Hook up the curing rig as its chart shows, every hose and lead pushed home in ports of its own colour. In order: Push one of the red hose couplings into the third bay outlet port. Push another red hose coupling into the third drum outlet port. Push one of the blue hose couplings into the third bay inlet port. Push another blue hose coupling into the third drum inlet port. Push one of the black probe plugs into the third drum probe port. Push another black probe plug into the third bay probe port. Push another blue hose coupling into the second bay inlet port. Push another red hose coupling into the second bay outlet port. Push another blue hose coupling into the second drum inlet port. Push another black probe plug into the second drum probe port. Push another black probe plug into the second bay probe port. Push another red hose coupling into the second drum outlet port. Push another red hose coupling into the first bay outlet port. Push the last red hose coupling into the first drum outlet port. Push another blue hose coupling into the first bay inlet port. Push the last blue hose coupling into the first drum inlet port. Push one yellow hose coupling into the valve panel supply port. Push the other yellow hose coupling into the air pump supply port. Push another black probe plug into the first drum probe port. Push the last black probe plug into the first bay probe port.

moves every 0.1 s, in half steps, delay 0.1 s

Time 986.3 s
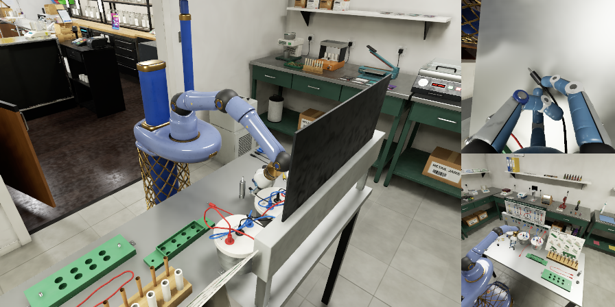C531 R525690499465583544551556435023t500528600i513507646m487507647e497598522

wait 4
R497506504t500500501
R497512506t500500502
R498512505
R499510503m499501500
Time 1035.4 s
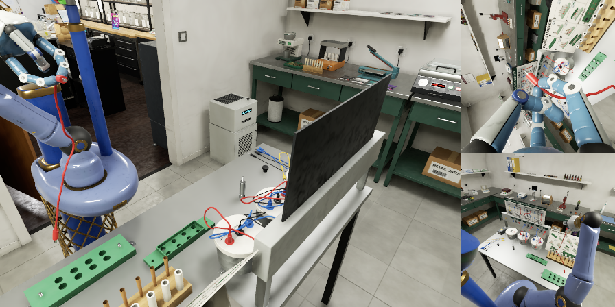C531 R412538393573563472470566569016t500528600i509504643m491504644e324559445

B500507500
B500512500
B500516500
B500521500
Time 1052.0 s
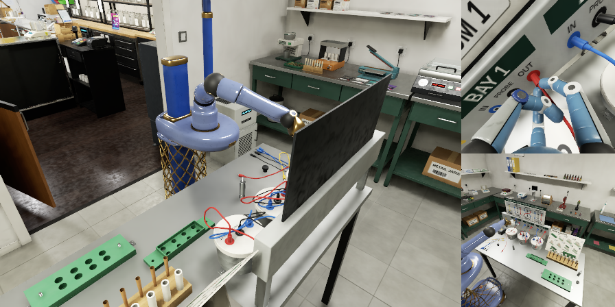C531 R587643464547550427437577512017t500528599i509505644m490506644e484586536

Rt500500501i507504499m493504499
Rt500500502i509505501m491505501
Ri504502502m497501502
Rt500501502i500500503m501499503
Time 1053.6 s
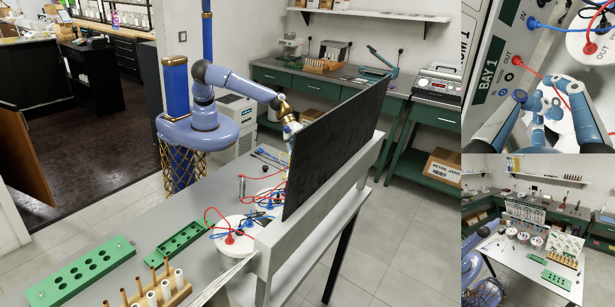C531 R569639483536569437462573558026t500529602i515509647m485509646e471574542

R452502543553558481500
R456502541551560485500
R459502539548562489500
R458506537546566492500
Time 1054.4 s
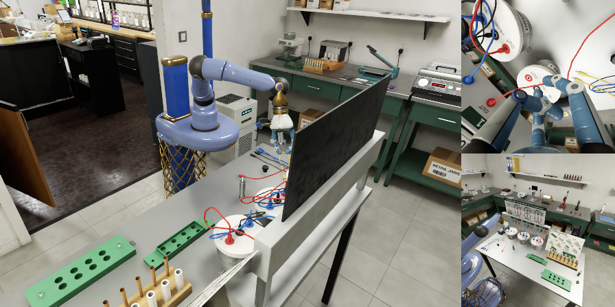C531 R550642499505595470547524585026t500529603i515509647m485509646e470571544

R462514531531574509500
R462518531528574510500
R462522531523574515500
R461522529523574519500
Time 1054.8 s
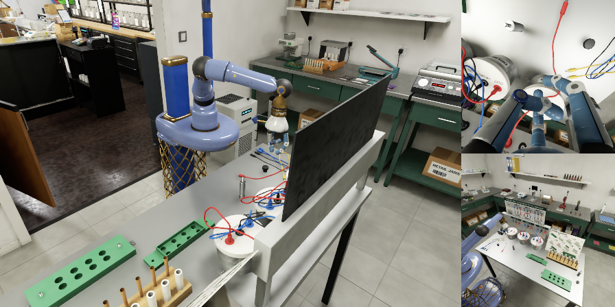C531 R542645505491599488580514558026t500529602i515509647m485509646e473572544

R463526528521576523500
R462532526516574526500
R464538526513572529500
R465542523510572533500
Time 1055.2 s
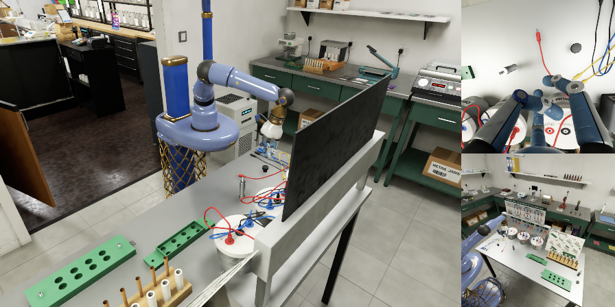C531 R533652512473596512596526506026t500529603i515509647m485509646e479576541

R467550519508568537500
R468558517506564537500
R474570511502562539500e529566469
R480580506501558540500
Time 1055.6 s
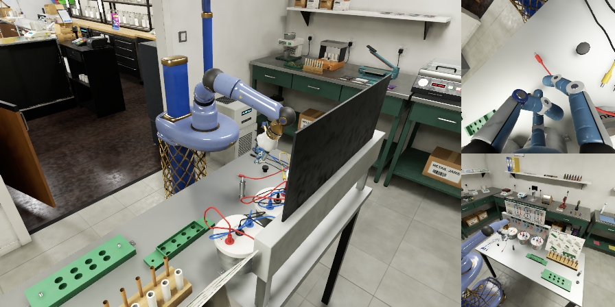C531 R526663516460586532579550464026t500529602i515509647m485509646e485586536

R487582500500544534500
R493574499499530525500
R496554500498516514500
R498534501
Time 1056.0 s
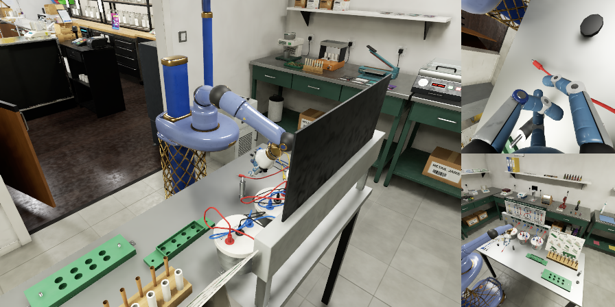C531 R524677517454578543558563448026t500529603i515509647m485509646e490598533

R498518501
R500510500
R499504498
hold
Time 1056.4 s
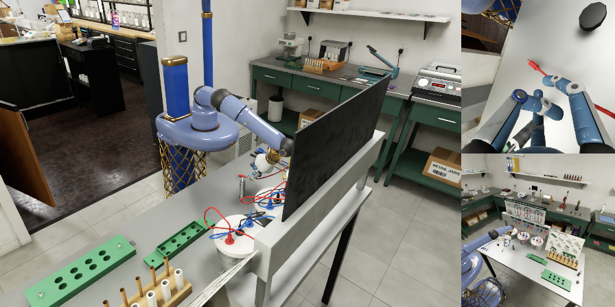C531 R524681517453577543557563447026t500529602i515509647m485509646e491601532

hold
hold
R488514515500488500500
R474528529502474499500
R467534537500468500500e472496494
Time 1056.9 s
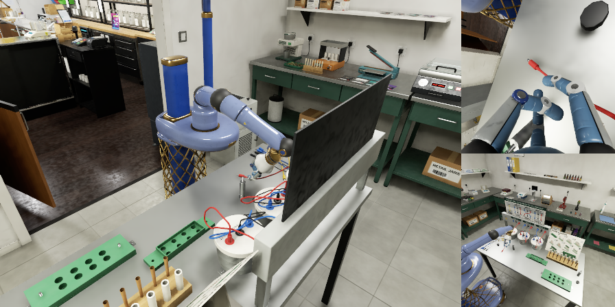C531 R523682517452578541558563449026t500529602i515509647m485509646e490601532

R471534535499470498500
R479530524499480498500
R489524513
R496518505
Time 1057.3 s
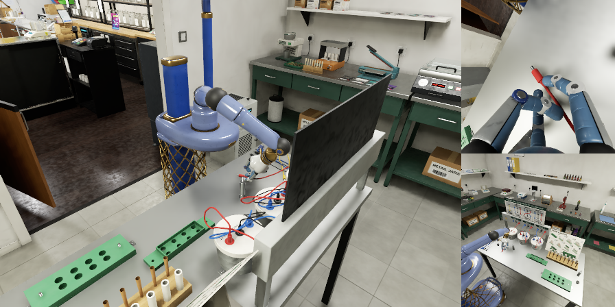C531 R517690524445578530568563462026t500529603i515509647m485509646e486600531

R500514500
R500510500i502503501m500502502
Ri503507503m501505503
Ri504512504m502509503
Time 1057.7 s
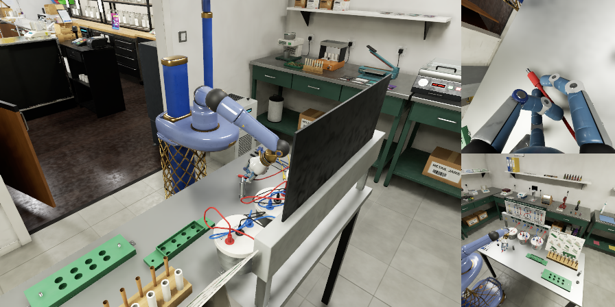C531 R517691524445578530568563462023t500529602i514504645m486504645e486601531

Ri504515505m501513504
Ri504518504m499517504
Rt500499499i505519504m496519504
Ri498501501m500501501
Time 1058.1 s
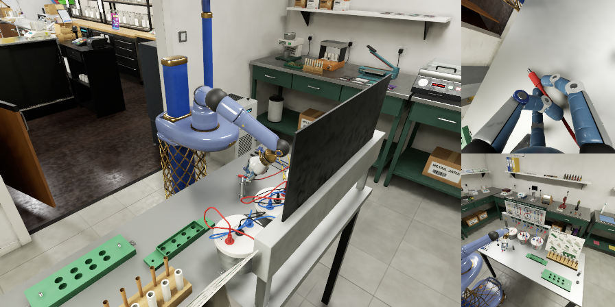C531 R516691524445578530568563462023t500529602i514507646m487506646e486601531

R500512500i485492491m515492491
Rt500500501
Ri490496494m511496493
Ri492497496m508496495
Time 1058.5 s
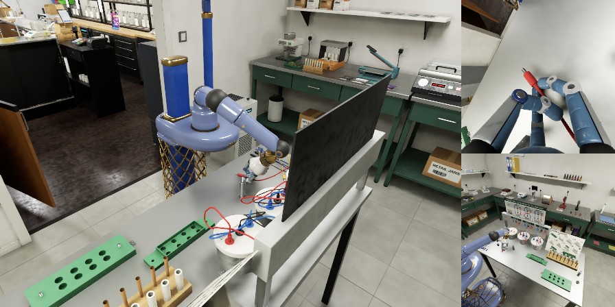C531 R517692524445578530568563462009t500528602i505502641m496501642e486601531

Ri493497496
Rt500500497
hold
hold
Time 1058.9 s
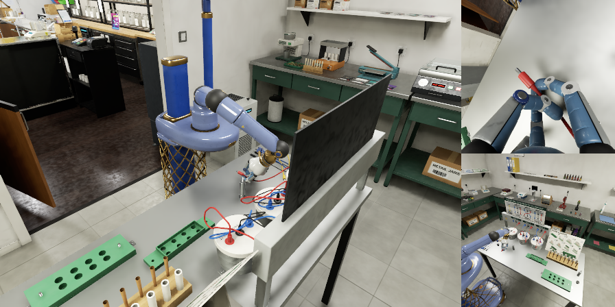C531 R516692524445578531568563462010t500528601i506499641m495499641e486601531

hold
Ri494500498m506501498
Rt500500501i509509506m491510505
Rt500500502m491510505
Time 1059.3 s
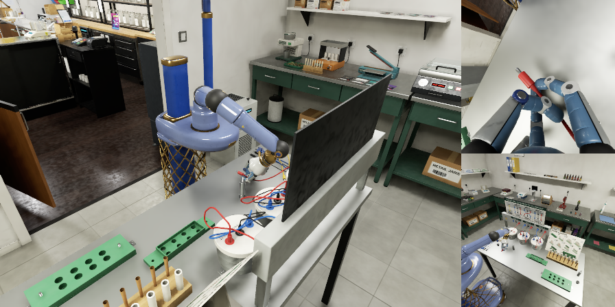C531 R516692524445578531568563462011t500528600i506500642m494499642e486601531

hold
Rt500500502i512512505m488511505
Ri513514506m487514506
Rt500500498i512517506m487516506
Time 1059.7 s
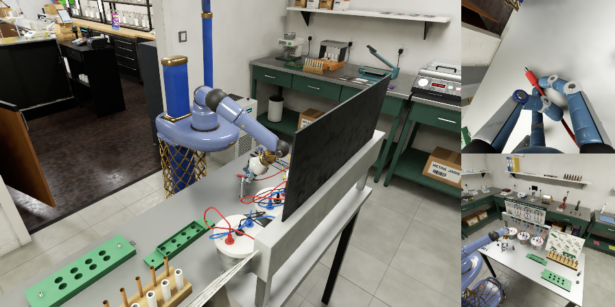C531 R516691524445578531568563462019t500528602i512505644m488505644e486601531

Ri512518505m488517505
Ri511519505m488518505
Ri511519505m489518505
hold
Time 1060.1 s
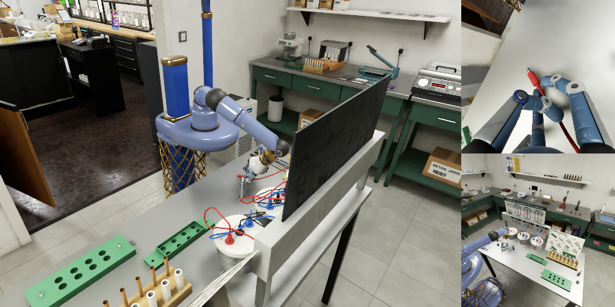C531 R516691525445578531568563462024t500528600i514508645m486508645e486601531

hold
hold
R504496498
R505476497
R509448495
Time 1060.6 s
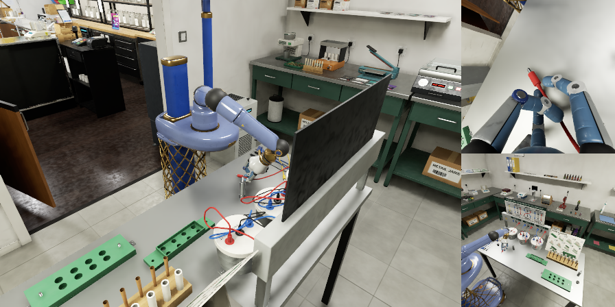C531 R516690524445578531568563462028t500528600i515511646m484511646e486600531

R516426492t500500503i494485497m507486497
R531418486499500498500i492483496m508484496
R544432482499500498500i493488497m507488497
R543476482m502498499
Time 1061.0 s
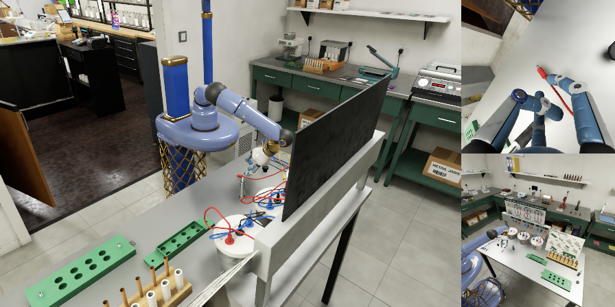C531 R521675522446579530569562462027t500528602i516508647m484508647e488594534

R529520487500500500500
R513534495i500501500m500501500
R504524498
R498514501
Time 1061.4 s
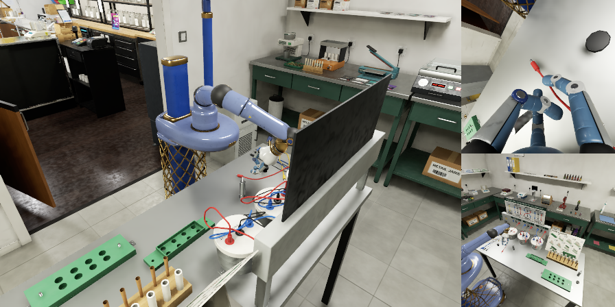C531 R527677520446579530569562461025t500528603i515508647m485508646e492598533

R498508501
hold
hold
hold
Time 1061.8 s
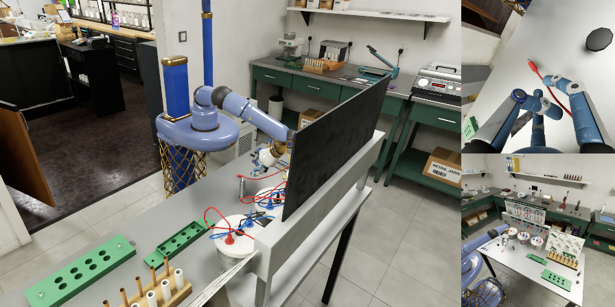C531 R526679520446579530569562461026t500528603i515509647m485509646e492599533

hold
R487512505
R473526509
R466532513501502502500e479498495
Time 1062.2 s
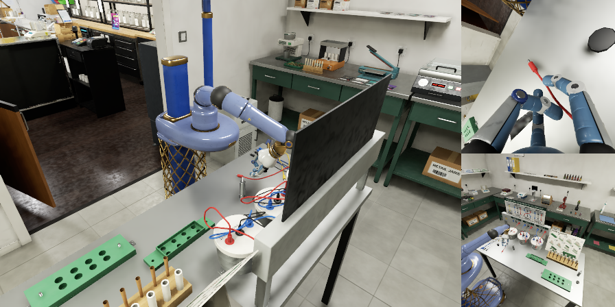C531 R524681521446579530569562461026t500528603i515509647m485509646e490599532

R468530512
R468530512501502502500
R467530510
R475528508
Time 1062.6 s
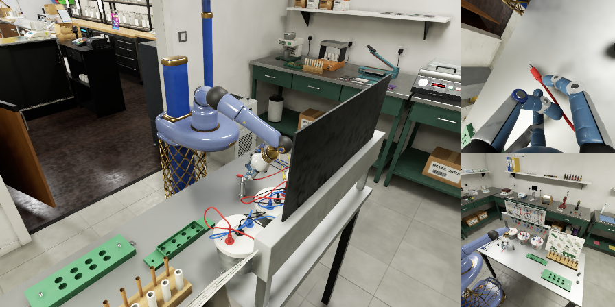C531 R518687523446578531568563461026t500528603i515509647m485509646e487599532

R487524505
R496520502
R498514501
Ri501503502m499503502
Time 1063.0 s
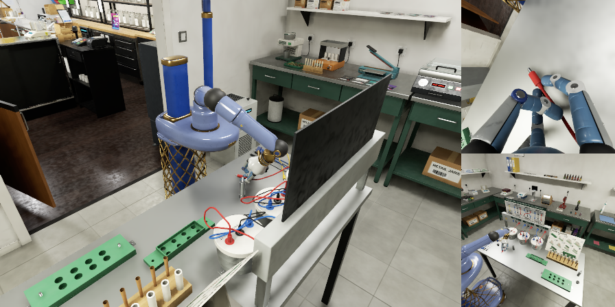C531 R515691524446578531568563461023t500528603i514505645m486505645e485600531

R497508499i502508503m498508503
Ri503512504m497512504
Ri503515504m496515504
Ri503518504m496518504
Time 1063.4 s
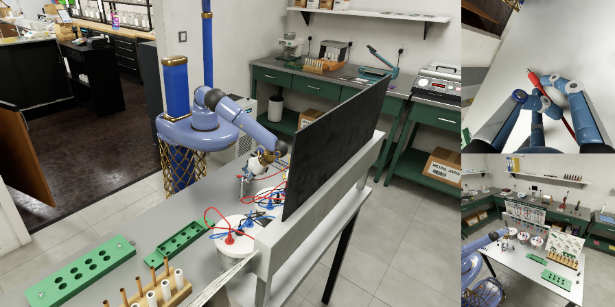C531 R515691524446578531568563461022t500528603i514505645m487505645e485601531

Ri504519504m494519504
Ri499501501m501501501
R500510500500500500500t500500498i485492491m515492491
R500510500t500500497
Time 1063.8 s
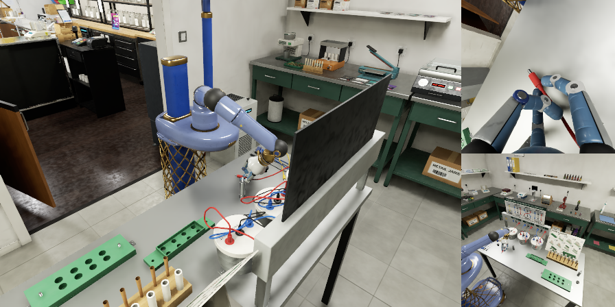C531 R515691524446578531568563461018t500528602i511504644m489504644e485601531

Rt500500498i489496494m511496494
Ri492497495m508497495
hold
Rt500500501
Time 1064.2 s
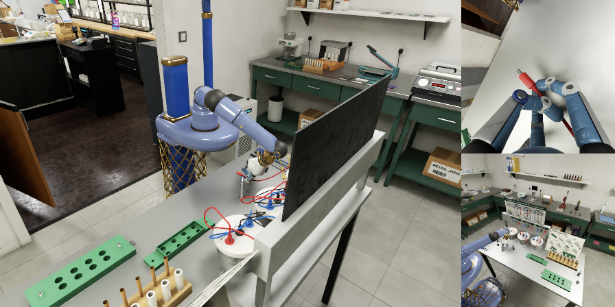C531 R515692524446578531567563461010t500528601i506501641m495500640e485601530

Rt500500502
hold
hold
Rt500500498
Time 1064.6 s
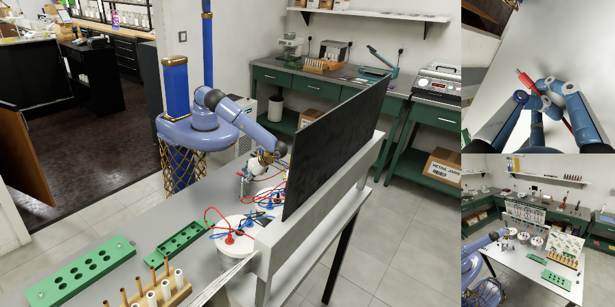C531 R515692524446578531567563461010t500528602i506500641m495500640e485601530

hold
hold
hold
Ri509509506m491508506
